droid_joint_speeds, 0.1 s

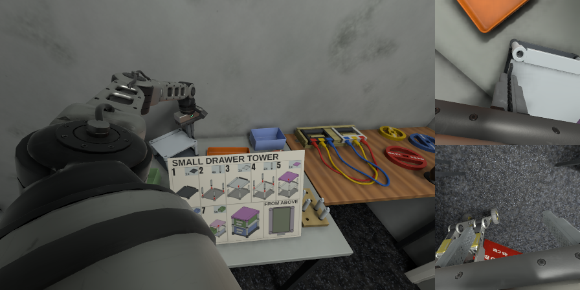R joints -5 110 9 106 110 -88 18, 359 -428 353, 0 0 -100, 0 -100 0, 110. L joints 65 75 -90 42 104 -70 62, 347 675 114, -1 -1 -100, -99 -13 1, 3. Torso joints 469. Base. Head 56 40. Camera 88 71 592, 43 63 -64, 83 -56 0

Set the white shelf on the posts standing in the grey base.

[0.00, 0.00, 0.00, 0.00, 0.00, 0.00, 0.00, 0.00, -0.08, -0.07, 0.01, -0.11, 0.06, 0.05, -0.06, 1.00, 0.000, 0.000, 0.000, 0.00, 0.00, 0.00]
